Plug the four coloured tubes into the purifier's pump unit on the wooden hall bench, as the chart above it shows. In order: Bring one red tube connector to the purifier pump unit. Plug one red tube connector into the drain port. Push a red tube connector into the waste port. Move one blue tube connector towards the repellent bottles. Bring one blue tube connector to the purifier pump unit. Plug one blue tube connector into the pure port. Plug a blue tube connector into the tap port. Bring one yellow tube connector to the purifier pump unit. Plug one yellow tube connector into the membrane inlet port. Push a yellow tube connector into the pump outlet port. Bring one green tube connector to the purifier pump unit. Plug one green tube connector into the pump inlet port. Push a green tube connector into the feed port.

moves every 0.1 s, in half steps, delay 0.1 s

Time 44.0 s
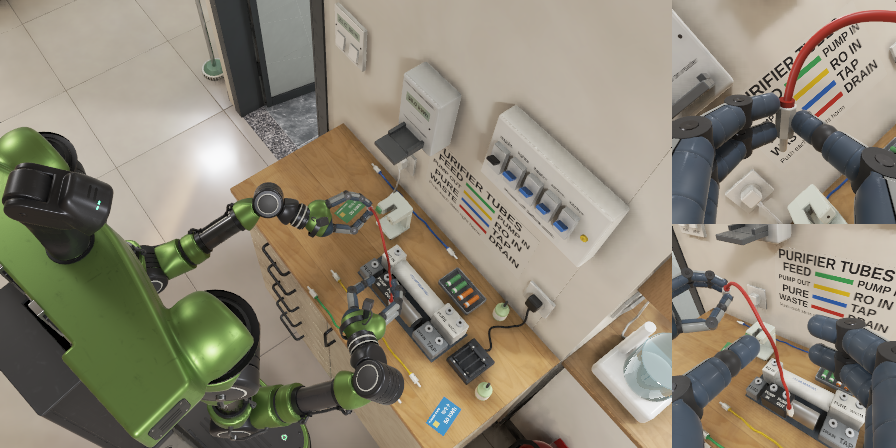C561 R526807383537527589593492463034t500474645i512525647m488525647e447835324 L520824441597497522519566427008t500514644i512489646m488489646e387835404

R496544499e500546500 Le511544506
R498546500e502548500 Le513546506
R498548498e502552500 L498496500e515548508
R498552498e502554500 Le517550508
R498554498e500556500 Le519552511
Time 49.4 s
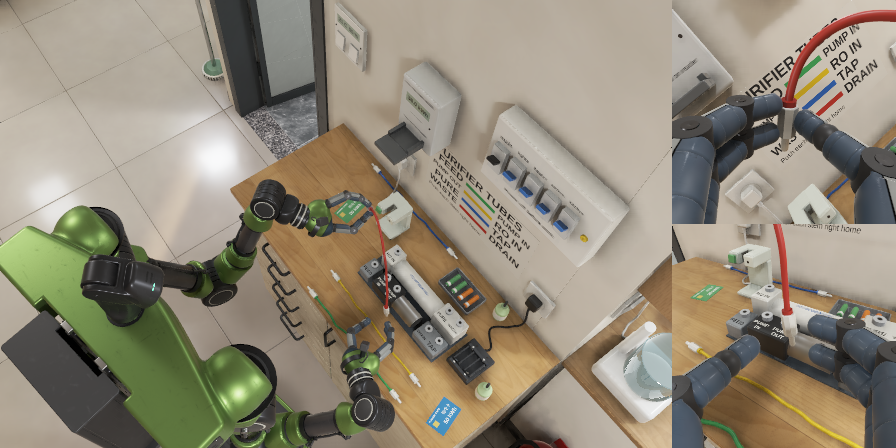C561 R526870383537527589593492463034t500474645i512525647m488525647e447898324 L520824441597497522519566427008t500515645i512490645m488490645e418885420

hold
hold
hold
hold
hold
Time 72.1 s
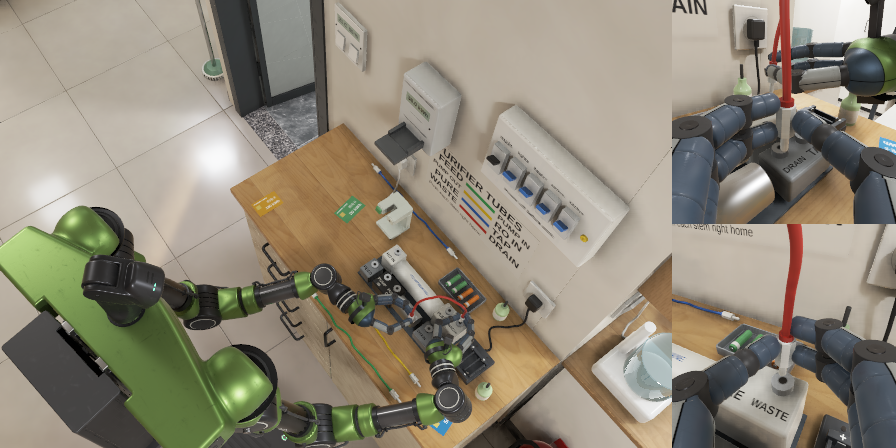C561 R581880391549518585587486453006t500489643i512512647m488512647e486893327 L547882394599500485485502401008t500514645i512489646m488489646e410892405

R498516502501498490500
R498524502501498490500
R498524502
hold
R498508500
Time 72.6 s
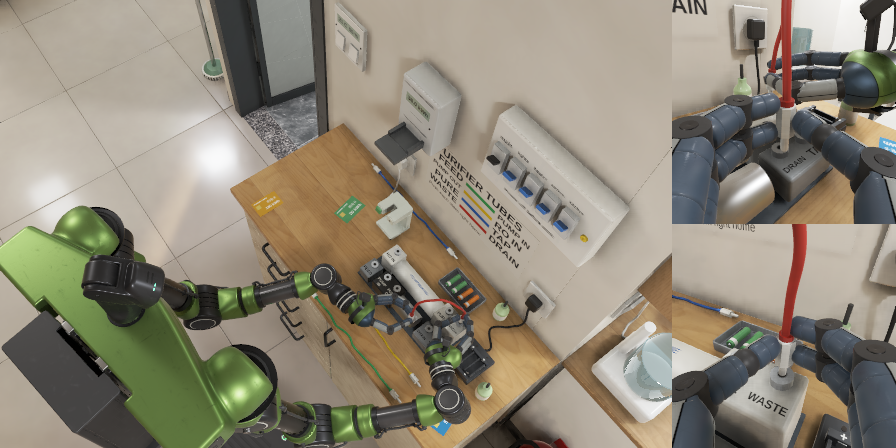C561 R581884391549515586587483454006t500489643i512512647m488512647e485894327 L547882394599500485485502401008t500514645i512489646m488489646e410892405

Rt500522489i500478489m500478489
Rt500524486i500475487m500476487
Rt500527484i500473485m500473485
hold
hold
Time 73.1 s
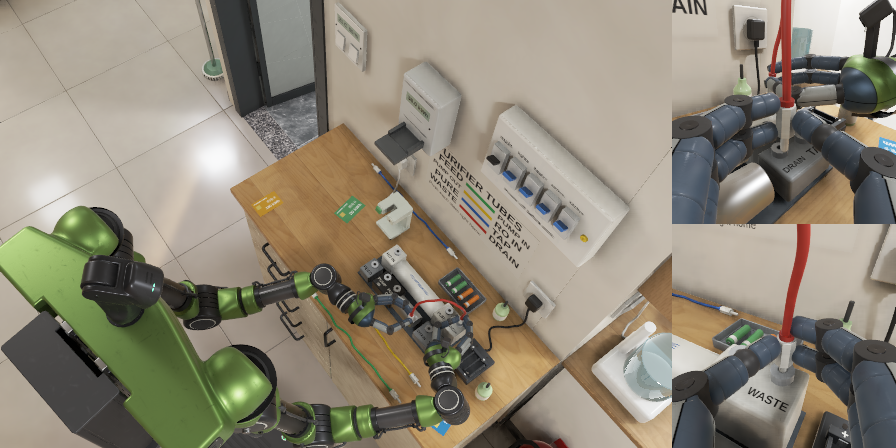C561 R581885391549515586587482454005t500490642i512512647m488512647e485894327 L547882394599500485485502401008t500514645i512489646m488489646e410892405

R498500500m500473486
R498506500
R498514500
R498522502
R498526502
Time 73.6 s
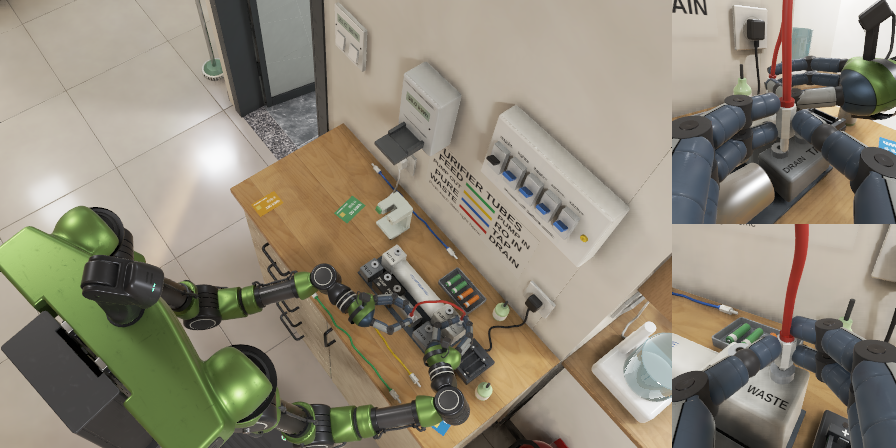C561 R581885391549514586587482454005t500490642i512512647m488512647e485894327 L547881394599500485485502401008t500514645i512489646m488489646e410891405

hold
hold
hold
R498514500
hold
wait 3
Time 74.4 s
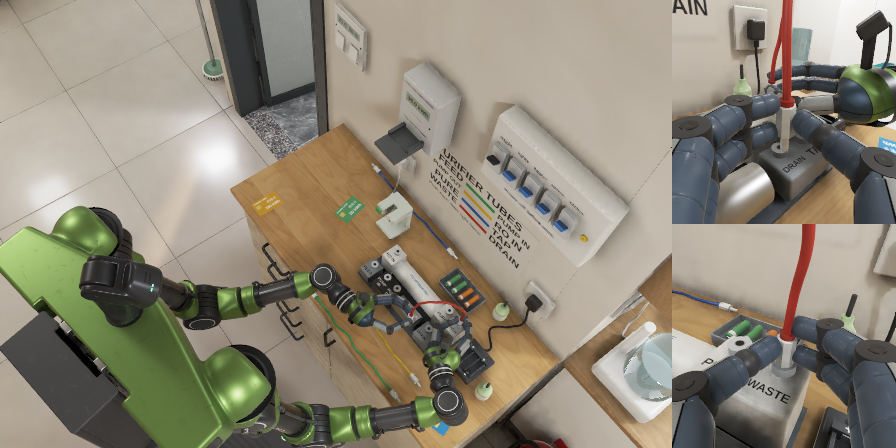C561 R581887391549513586587482453005t500490642i512513647m488512647e485894327 L547881394599500485485502401008t500514645i512489646m488489646e410891405

hold
R498502500
R498494500
R498492500
hold
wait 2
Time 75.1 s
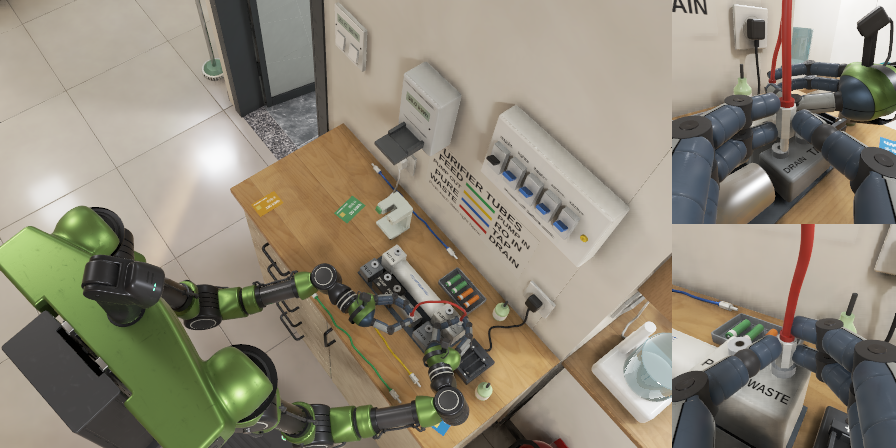C561 R581887391549515586587483454005t500490642i512512647m488512647e485894327 L547882394599500485485502401008t500514645i512489646m488489646e410892405

Rt500521489i500477488m500477488
Rt500518492i500480490m500480490
R498492500
R498490500
hold
Rt500520490i500478489m500479489
Rt500523488i500476488m500477488
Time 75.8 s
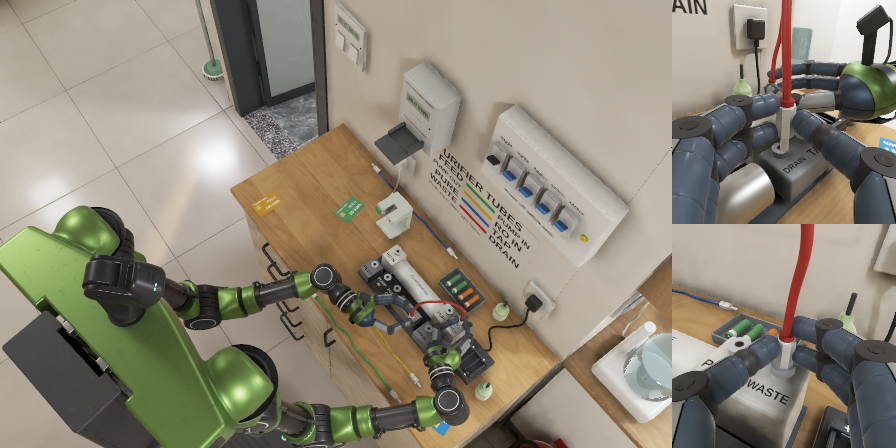C561 R581887391549515586587483454006t500489643i512512647m488512647e485894327 L547882394599500485485502401008t500514645i512489646m488489646e410892405

Rt500526485i500474486m500474486
Rt500527484i500473485
hold
Rm500473486
hold
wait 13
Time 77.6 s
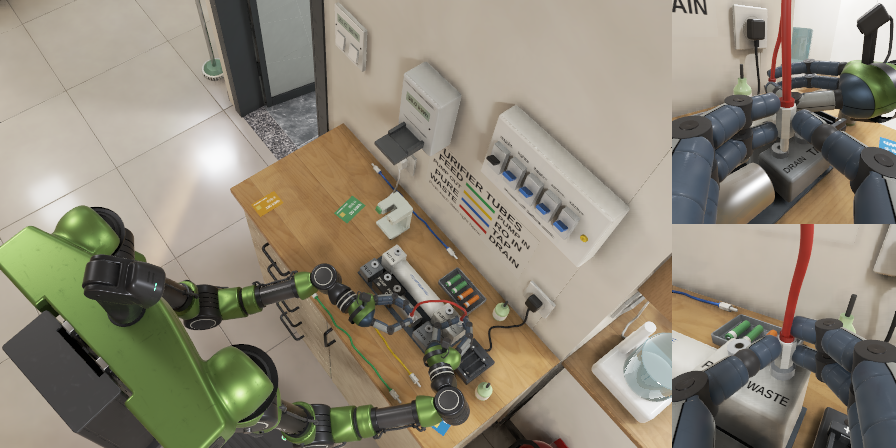C561 R581886391549515586587483454005t500490642i512512647m488512647e485894327 L547882394599500485485502401008t500514645i512489646m488489646e410892405

hold
hold
hold
hold
hold
hold
hold
hold
hold
hold
hold
hold
hold
hold
hold
hold
hold
hold
hold
hold
hold
hold
hold
hold
R498492500
hold
hold
hold
hold
hold
hold
hold
R498492500
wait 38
R498484500
R496474499
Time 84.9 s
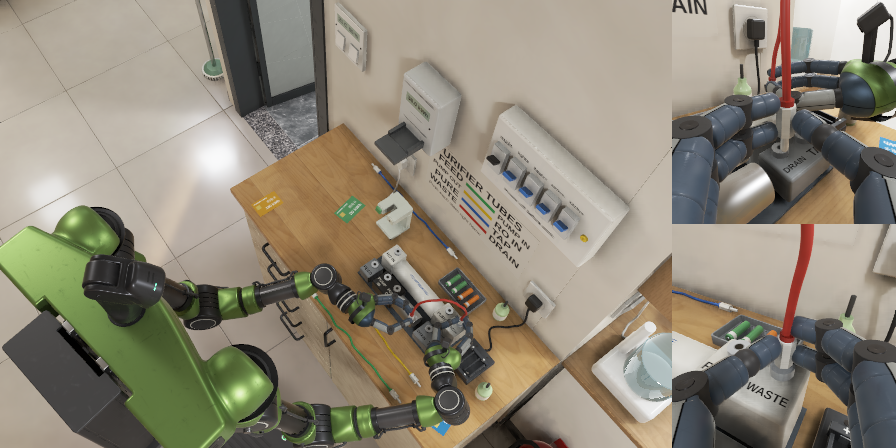C561 R581886391549515586587483454005t500490642i512512647m488512647e485894327 L547882394599500485485502401008t500514645i512489646m488489646e410892405

R496466499
R496468499
R498474502
R498474502t500521489i500477488m500477488
R498480500t500518492i500480491m500480491
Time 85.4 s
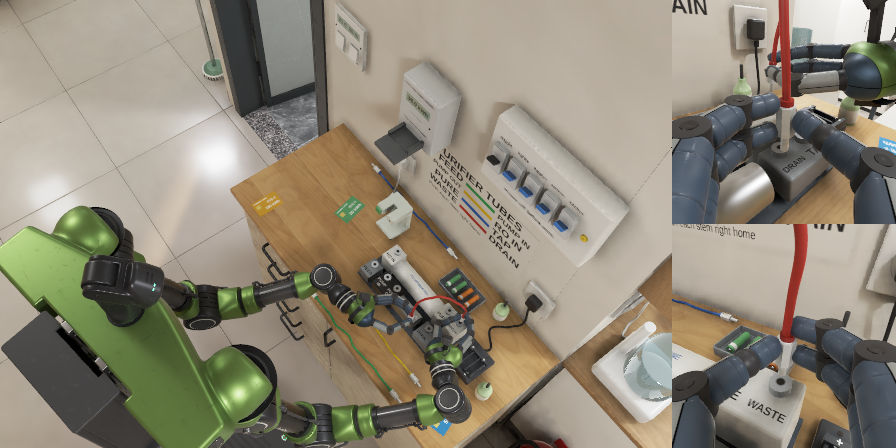C561 R581880391549515586587482453005t500490642i512512647m488512647e487893327 L547882394599500485485502401008t500514645i512489646m488489646e410892405

hold
Rm500480490
R496496499
hold
hold
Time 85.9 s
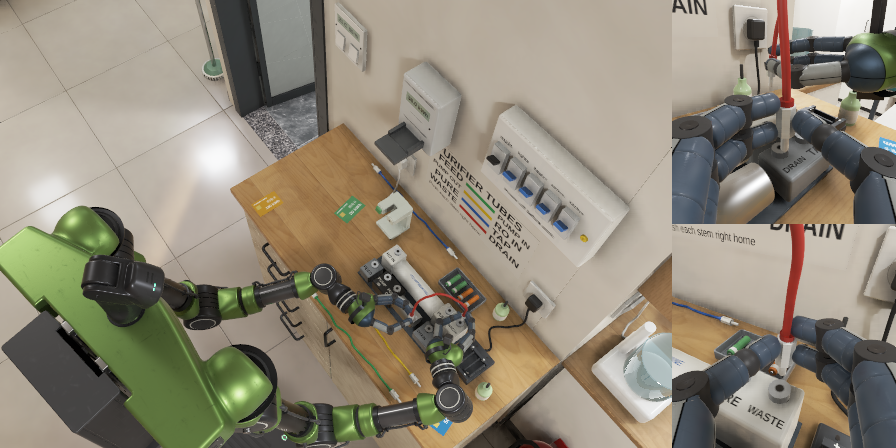C561 R581878391549515586587483454006t500489643i512512648m488512647e487893327 L547882394599500485485502401008t500514645i512489646m488489646e410892405

Ri500480490
hold
hold
R496504501498500502500
R496512501494500501500
R496520501492500503500
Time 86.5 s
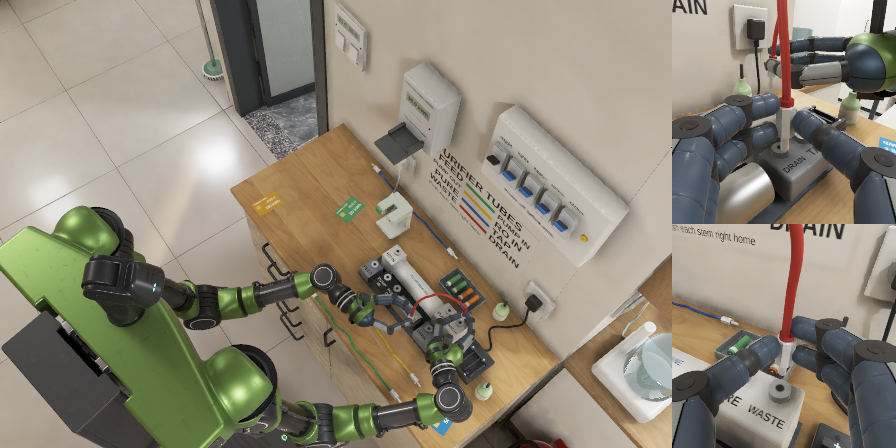C561 R581879391549515586587483454006t500489643i512512647m488512647e487893327 L547882394599500485485502401008t500514645i512489646m488489646e410892405

R496522499
R496522499496500501500
R496520499
R496516499498500500500
hold
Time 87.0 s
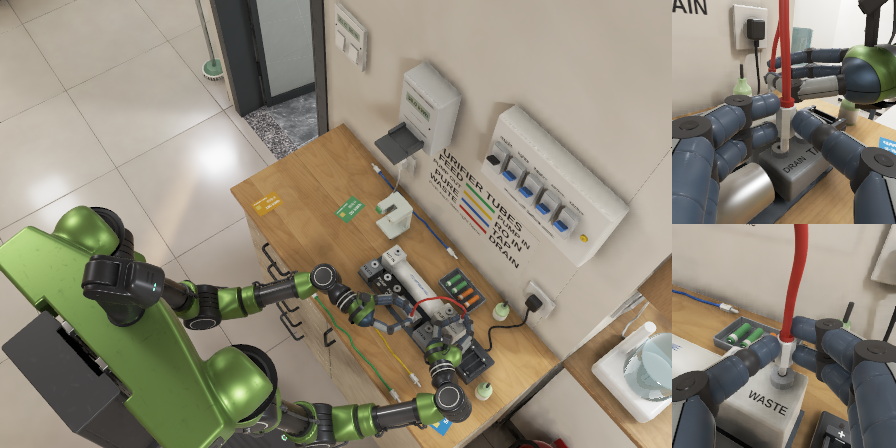C561 R581884391549519585587482454006t500489643i512512647m488512647e486893327 L547882394599500485485502401008t500514645i512489646m488489646e410892405

Rt500521489i500478489m500478489
Rt500524487i500476488m500476488
Rt500526485i500473486m500473486
Rt500526484i500473485m500473485
hold
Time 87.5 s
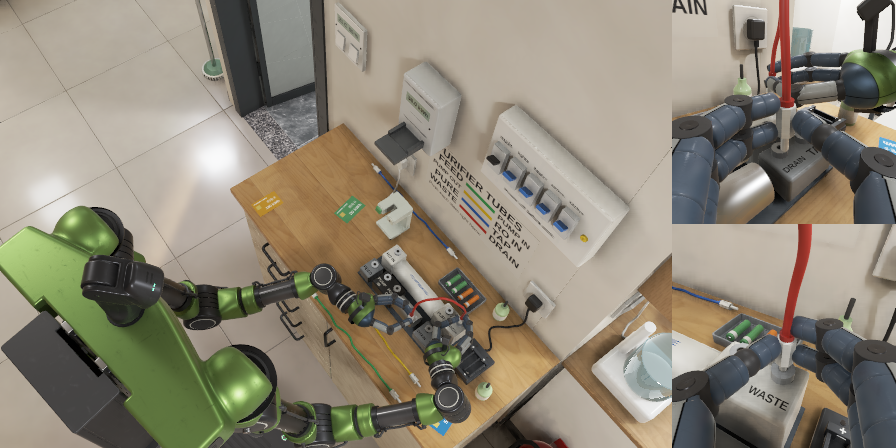C561 R581884391549519585587482454005t500490643i512512647m488512647e486894327 L547882394599500485485502401008t500514645i512489646m488489646e410892405

hold
R498508502
R498516502
R498524502
R498524500
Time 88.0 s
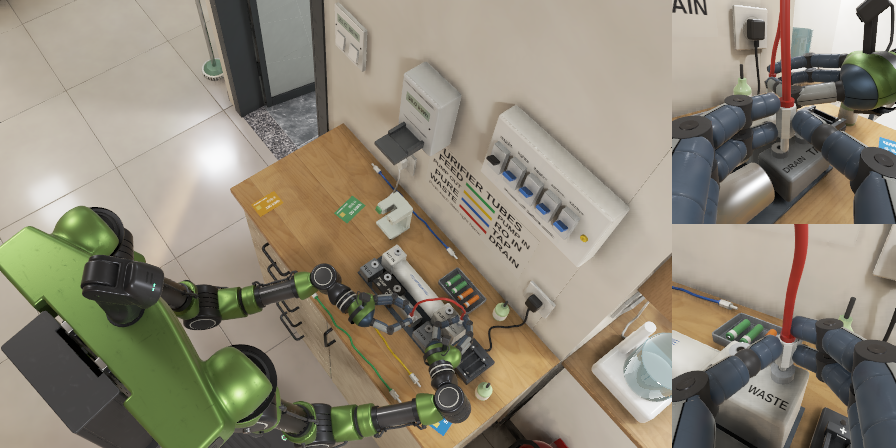C561 R581885391549519585587481454005t500490642i512512647m488512647e486894327 L547882394599500485485502401008t500514645i512489646m488489646e410892405

R496522499
R498520500
hold
hold
hold
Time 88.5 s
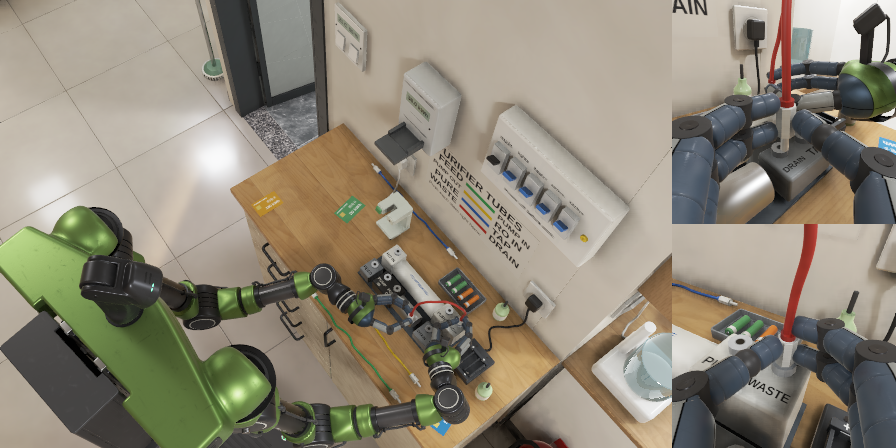C561 R581887391549518585587481454005t500491642i512513647m488512647e485894327 L547881394599500485485502401008t500514645i512489646m488489646e410891405

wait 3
R498508500
R498504500
R498502500
R498500500
R498498500
R498496500
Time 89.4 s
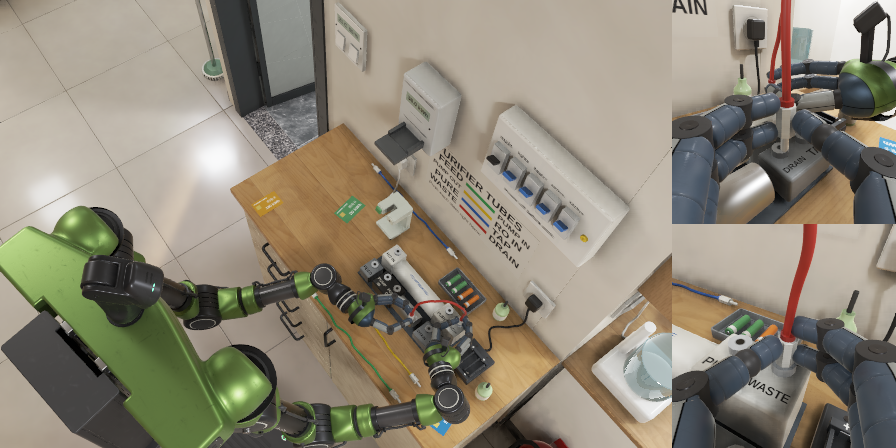C561 R581887391549519585587481454005t500491642i512513647m488512647e485894327 L547882394599500485485502401008t500514645i512489646m488489646e410892405

hold
hold
R498494500t500523488i500474487m500474487
Rt500518492i500479490m500479490
Rt500517492m500480490
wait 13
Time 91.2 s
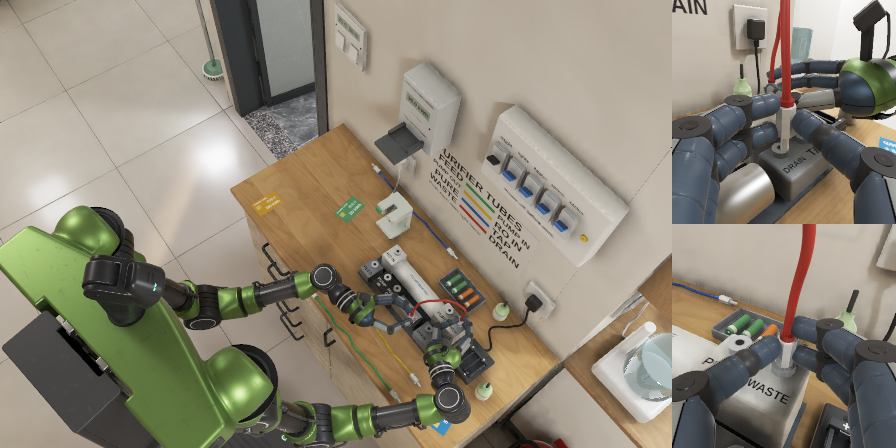C561 R581887391549520585587482454006t500490643i512513647m488512647e486894327 L547882394599500485485502401008t500514645i512489646m488489646e410892405

hold
hold
hold
hold
hold
hold
hold
hold
hold
hold
hold
hold
Rt500521490i500477489m500477489
Rt500523487i500475487m500475487
Rt500521490i500477489m500477489
Rt500519490i500478489m500479489
hold
Rt500522488i500476488m500476488
Rt500518491i500480490m500480490
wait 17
R496498499
R496502499t500514494i500483492m500484492
Rt500503499i500495496m500495496
Rt500491503i500505499m500505499
R493498491t500489503i500507499m500508499
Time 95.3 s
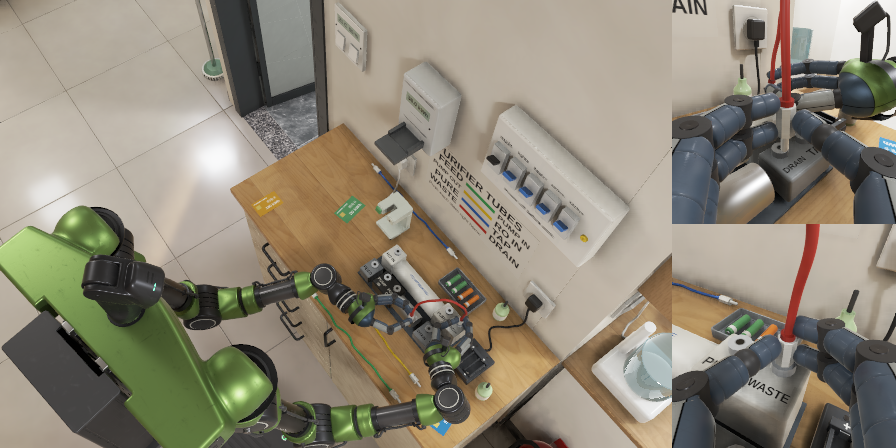C561 R581887391549519585587482454009t500489643i512515647m488514647e485894327 L547882394599500485485502401008t500514645i512489646m488489646e410892405

R487494480t500487503i500507499m500508500 L502500498502500500500
R475476458t500493501m500505500 L508502497504500501500
R464456439t500498500i500502500 L515506494506500499500
R454434421 L523510493506500499500
R451424417 L529516492
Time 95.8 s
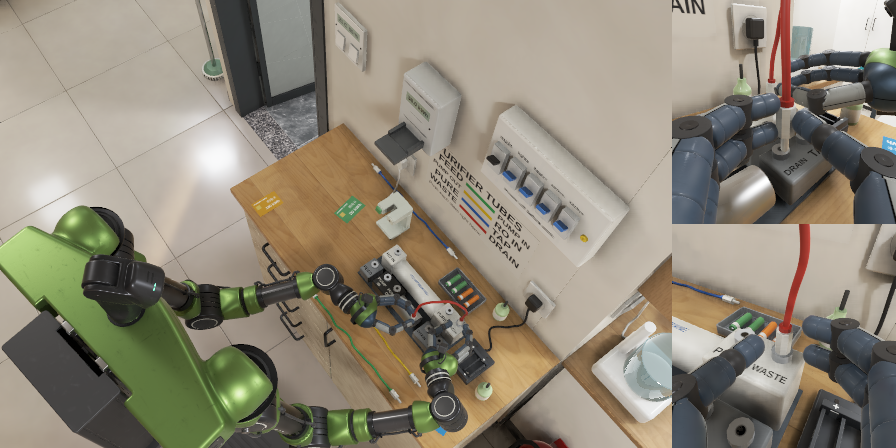C561 R576882383549519585587482454026t500478645i512521646m488521646e482895325 L549883394599500485485505401008t500514645i512489646m488489646e412891405

R460438438 L535518493
R477462465 L539522493502500500500
L543522494
L541522493
R496496499 L529514494
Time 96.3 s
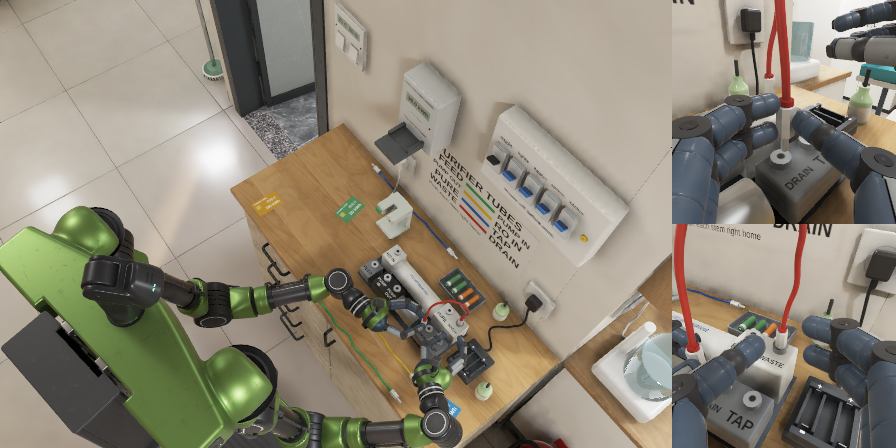C561 R572874375549519585587482454026t500478645i512521646m488521646e481895323 L557887392599500485485506401008t500514645i512489646m488489646e419887405

L515508496
hold
hold
hold
hold
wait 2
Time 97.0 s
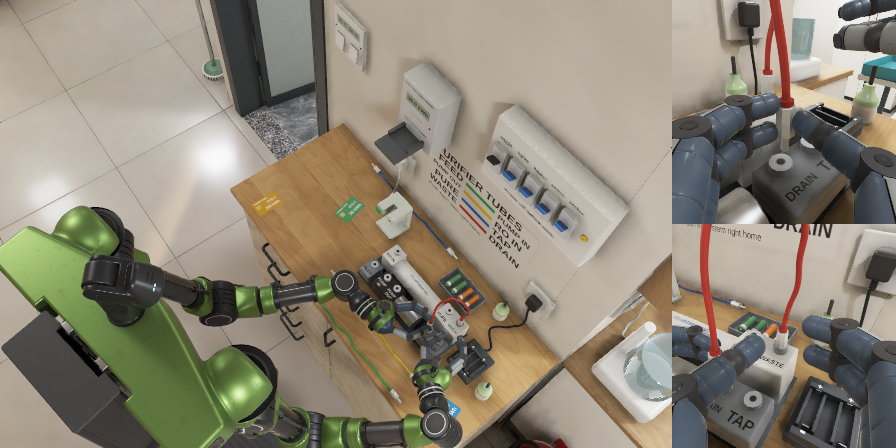C561 R572874375549519585587482454026t500478645i512521646m488521646e481895323 L560888392599500485485506401008t500514645i512489646m488489646e421886406

R498500500
hold
hold
R498500500
hold
hold
R496498499
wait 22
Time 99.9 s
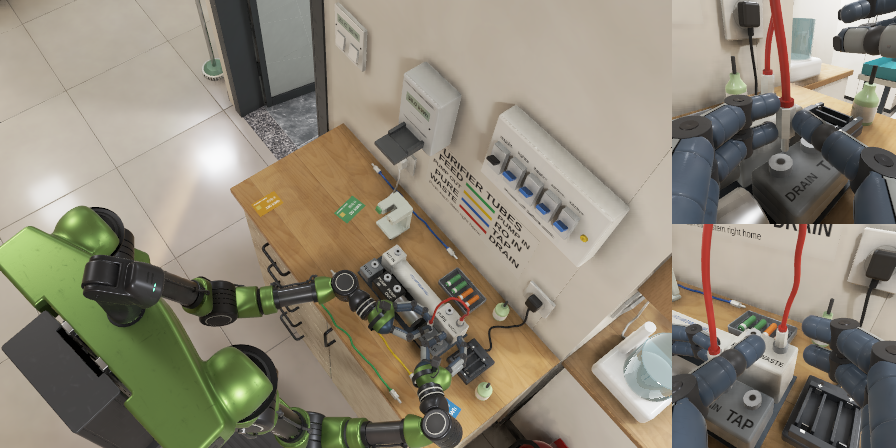C561 R572874375549519585587482454026t500478645i512521646m488521646e481895323 L560888392599500485485506401008t500514645i512489646m488489646e421886405

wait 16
L500508502501500496500
L501518504499502492500
L501524504499500492500
L499524504499500494500
L498524502
L498522500
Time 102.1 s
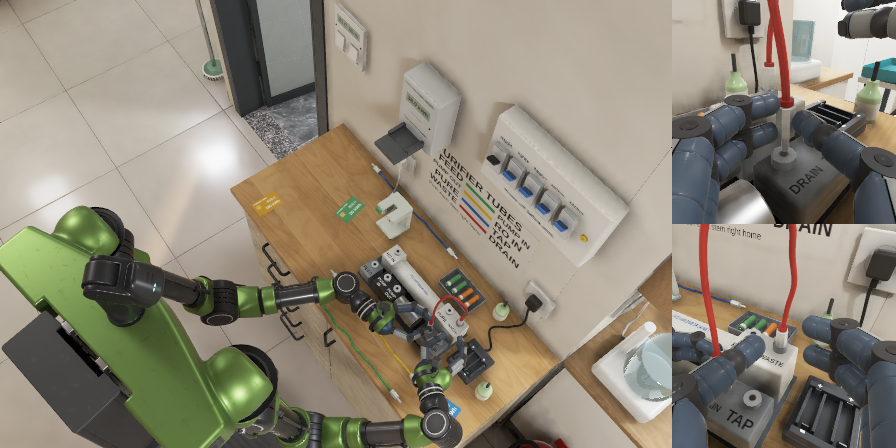C561 R572874375549519585587482454026t500478645i512521646m488521646e481895323 L560892392599496484485507401008t500514645i512489646m488489646e422885406

L498516500
Lt500483493m500515493
Lt500480491i500517492m500517491
L498506500t500478489i500519491m500519490
Lt500477488i500520490m500519490
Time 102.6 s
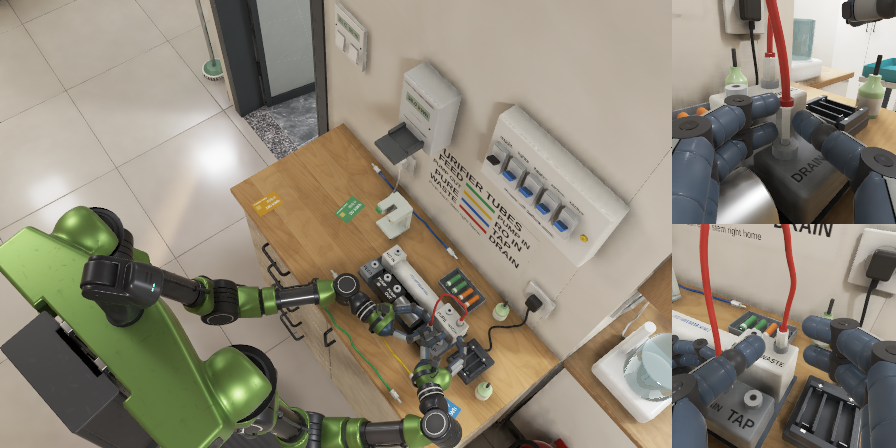C561 R572874375549519585587482454026t500478645i512521646m488521646e481895323 L560894393599496484485507401008t500514645i512489646m488490645e423885406

Li500520491
Lt500482492i500515493m500515493
L498502500t500494498i500505498m500505498
L498500500t500501500i500499500m500499500
L498498498502500502500t500502500i500498500m500498500
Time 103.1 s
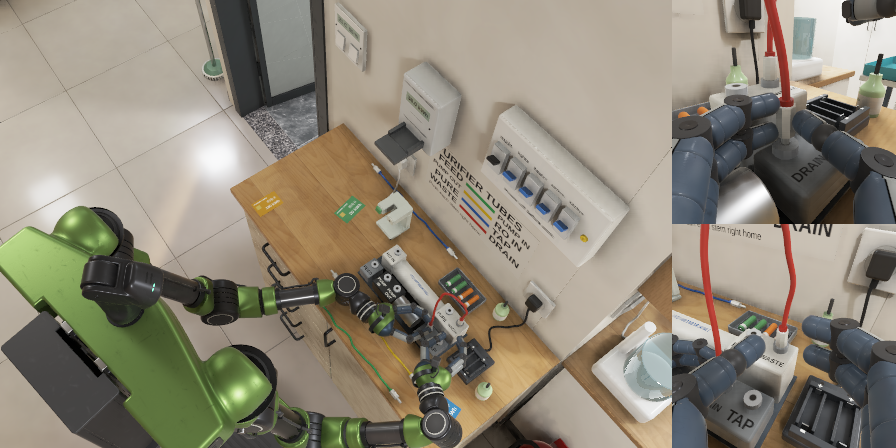C561 R572874375549519585587482454026t500478645i512521646m488521646e481895323 L560894393599496485485507401009t500515645i512488646m488489646e423885406

L499496496503500506500t500503500i500497500m500497500
L497490494507500511500t500503500i500497500m500497500
L497484494507500511500m500497500
L497484495505500509500t500501500i500498500
hold
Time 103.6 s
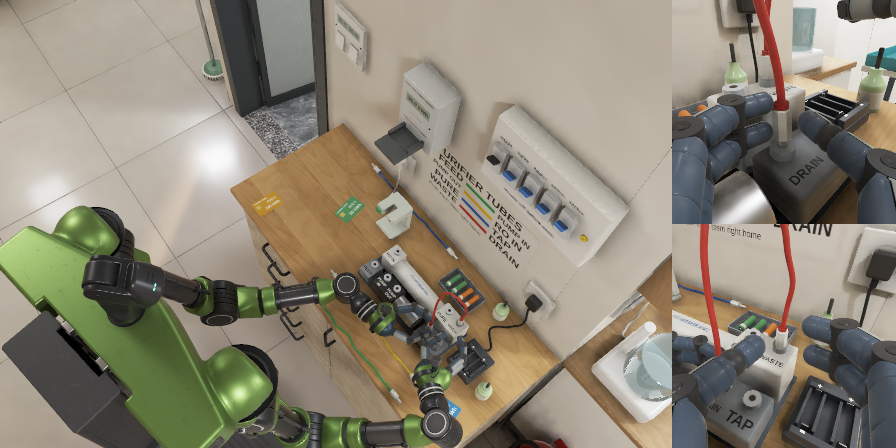C561 R572874375549519585587482454026t500478645i512521646m488521646e481895323 L560893392599503485485510402017t500519645i512484646m488484646e422886405

Li500500499
L498496500
Li500501500m500501499
hold
hold
hold
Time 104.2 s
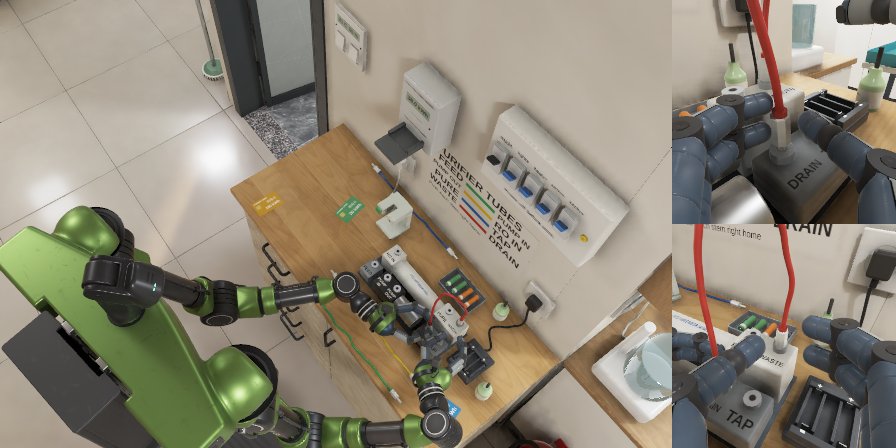C561 R572874375549519585587482454026t500478645i512521646m488521646e481895323 L560892392599504485485510402017t500519645i512484646m488484645e422886405

Lt500495500i500504500m500498501
hold
L496500499m500498501
Lt500495500i500499500
Lt500495500
Lt500495498i500504499m500504499
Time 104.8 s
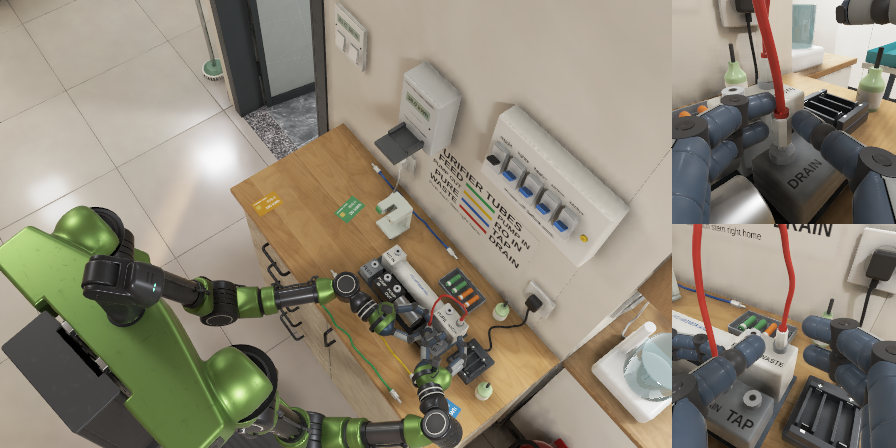C561 R572874375549519585587482454026t500478645i512521646m488521646e481895323 L560892392599504485485510402012t500513646i512484647m488482646e422886405

Lt500488494i500513496m500511497
Lt500486493i500515495m500513496
Lt500485493i500515495m500512496
Lt500482491i500517494m500514495
Lt500479488i500519492m500516493
Lt500476486i500522490m500519492
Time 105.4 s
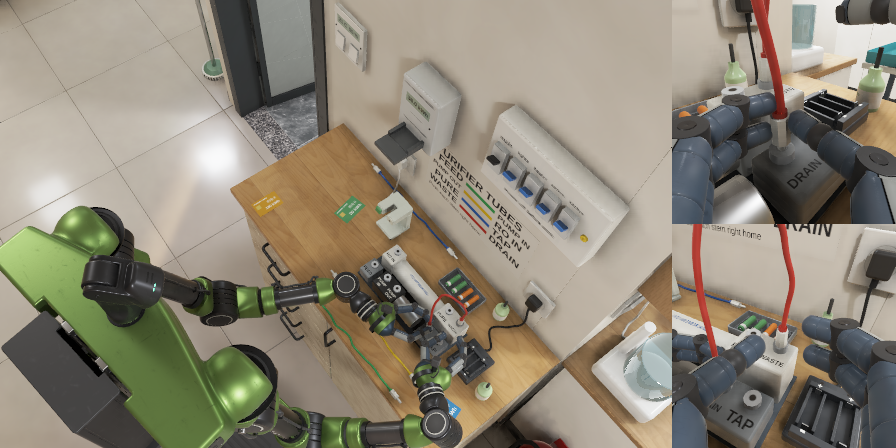C561 R572874375549519585587482454026t500478645i512521646m488521646e481895323 L560892392599504485485510402007t500511644i512487646m488486646e422886405

L498502500t500474484i500524488m500521490
L498506500t500472482i500526487m500523489
L498512500
L496516499
L496520499
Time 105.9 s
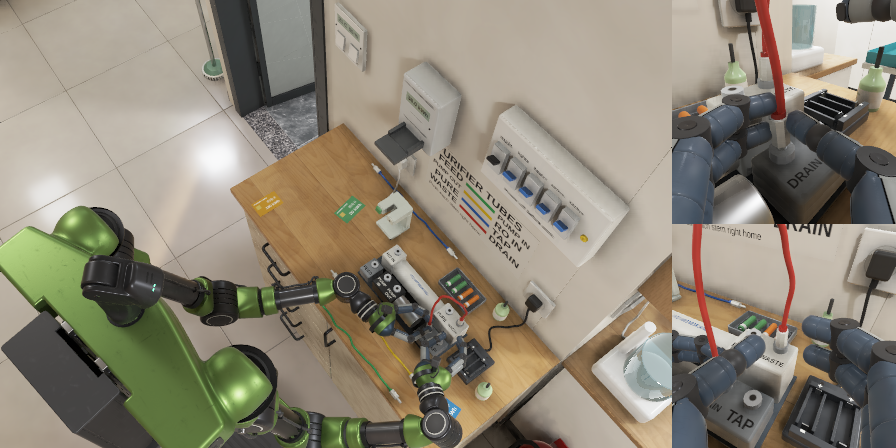C561 R572874375549519585587482454026t500478645i512521646m488521646e481895323 L561893392599503485485510402006t500509643i512487646m488486646e422885405

L496524501
L496526501
L496526501
hold
hold
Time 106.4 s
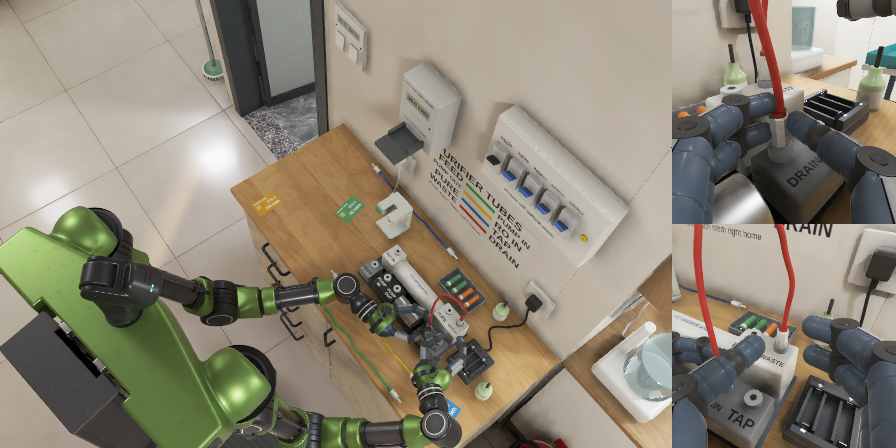C561 R572874375549519585587482454026t500478645i512521646m488521646e481895323 L561893391599502485485510402006t500509643i512487647m488486646e423885406

hold
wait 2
L496510501t500475485i500524488m500521490
L494500501t500488494i500513495m500511496
L494498501t500504500i500500499m500500499
Lt500510502i500495500m500496501
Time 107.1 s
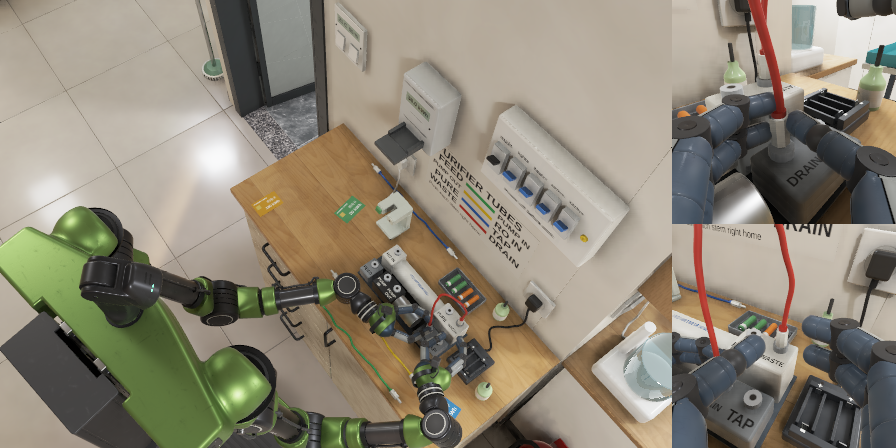C561 R572874375549519585587482454026t500478645i512521646m488521646e481895323 L561893392599503485485510402007t500510644i512487647m488486646e423885405

Lt500510502i500494500m500495501
L496496499t500509502i500494500
Lt500503500i500497500m500498500
Li500499500
Lt500498500i500501500
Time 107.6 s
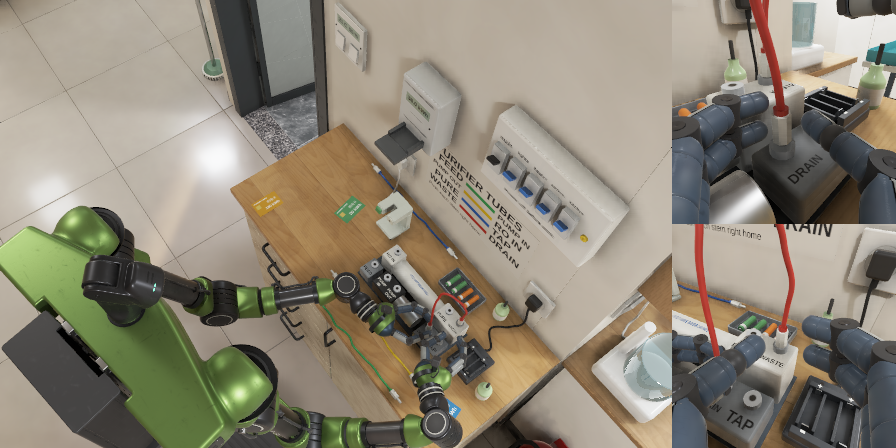C561 R572874375549519585587482454026t500478645i512521646m488521646e481895323 L560893392599504485485510402023t500521646i512480647m488481647e422886405

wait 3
Lt500495500i500504500m500503500
Lt500494500i500505500m500504500
Li500505500m500504500
Lt500494500i500505500m500504500
Lt500494500i500505500m500504500
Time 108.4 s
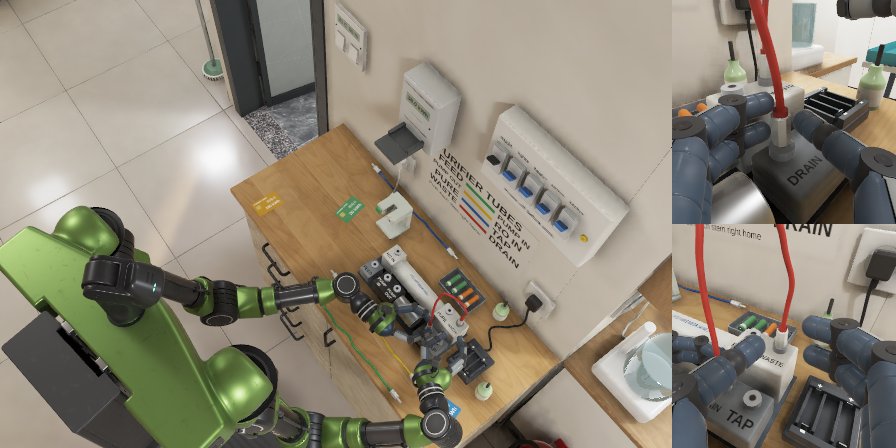C561 R572874375549519585587482454026t500478645i512521646m488521646e481895323 L560893392599504485485510402012t500514646i512485647m488484646e422886405

Lt500499500i500501500m500501500
Lt500486493i500511495m500510496
Lt500474485i500521490m500520491
Lt500467479i500528486m500527487
hold
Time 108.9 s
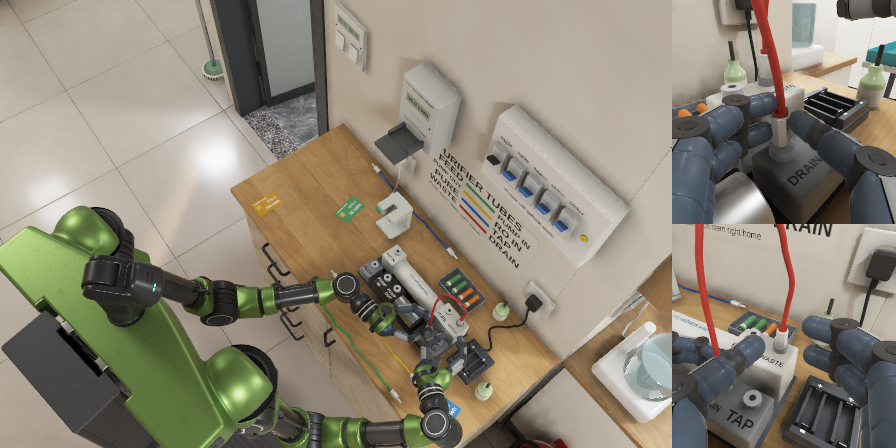C561 R572874375549519585587482454026t500478645i512521646m488521646e481895323 L560893392599504485485510402006t500510645i512488646m488486646e422886405

hold
Li500526487
L496500499
L496506499
L496512499
L496518499
L496522499
L496524499
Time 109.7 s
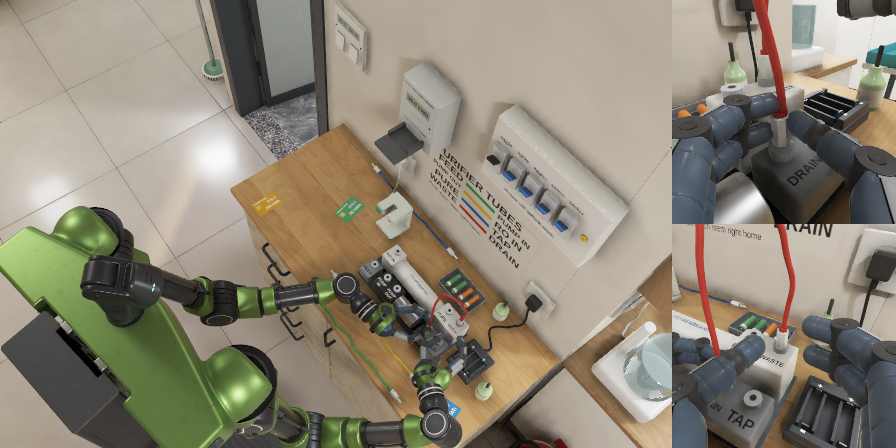C561 R571874375549519585587482454026t500478645i512521646m488521646e481895323 L560893392599502485485510402006t500510645i512488646m488486646e423885405

hold
hold
hold
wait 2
L496510501
L496506501
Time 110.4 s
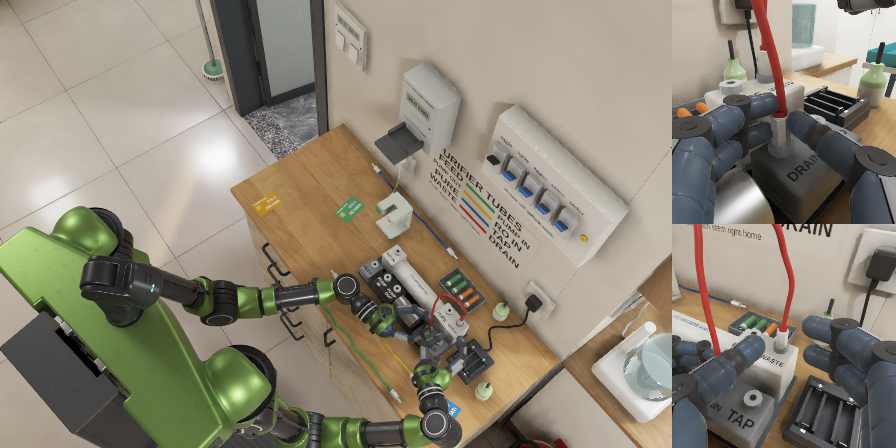C561 R572874375549519585587482454026t500478645i512521646m488521646e481895323 L561894392599503485485510402006t500510645i512488646m488486646e423885405

L496502501
L496500501
L496498501
hold
L496496499
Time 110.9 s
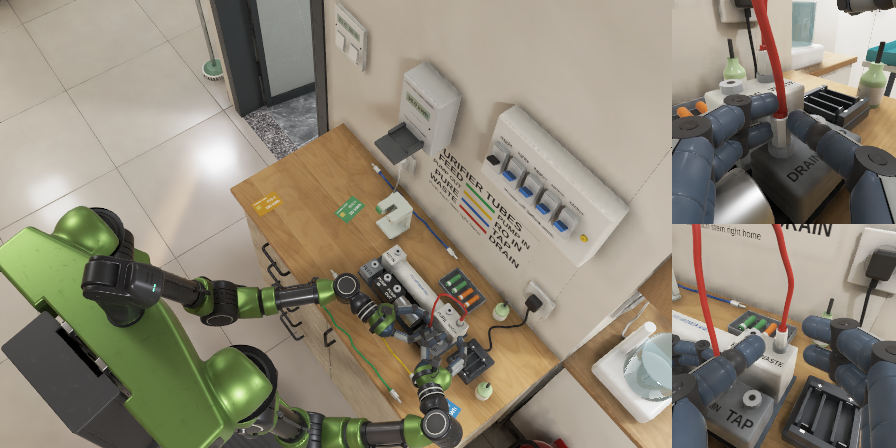C561 R572874375549519585587482454026t500478645i512521646m488521646e481895323 L560894392599504485485510402006t500510645i512488646m488486646e422886405

hold
hold
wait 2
R490452497493504493500 L496498501t500473484i500523489m500523490
R485408492488506486500 L496502501t500489493i500509495m500510495
R479374491487510480500 Lt500508500i500493500m500495500
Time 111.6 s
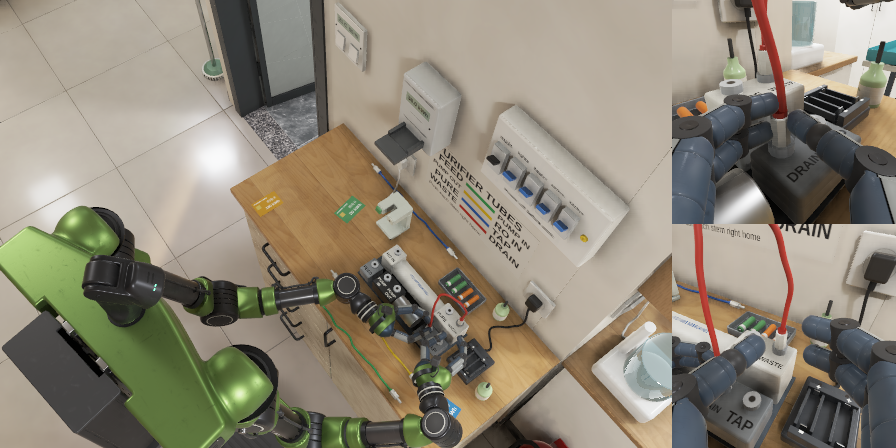C561 R571869375550520584586478454026t500478645i512521646m488521646e482895323 L560894392599504485485510402006t500511645i512488646m488486646e422886405

R478366497487510478500 Lt500515501i500487500m500489500
R480378513487510478500 L488500500t500517501i500486500m500487500
R481398536487506478500 L475492503t500512501m500491500
R485426567485502478500 L453474508t500504500i500496500m500496500
R489450595481500477500 L430456513
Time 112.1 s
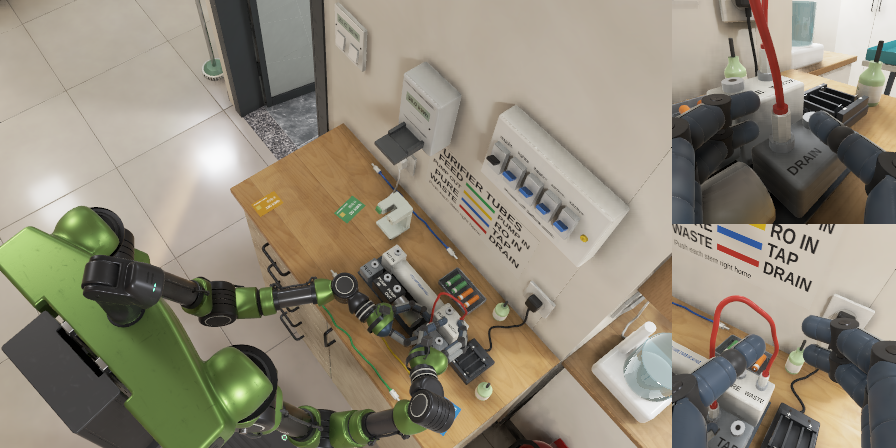C561 R568847378558521579579461452026t500478645i512521646m488521646e491892325 L557894392599504485485510402036t500527645i512474646m488474646e419887405

R492470618477500477500 L414436521500500502500i500501500m500501500
R492484634475498476500 L411426532499498504500
R493490642473498476500 L427428561499494510500
R494494647471496478500 L448438588498488516500
R496496647469498478500 L469450613495484522500
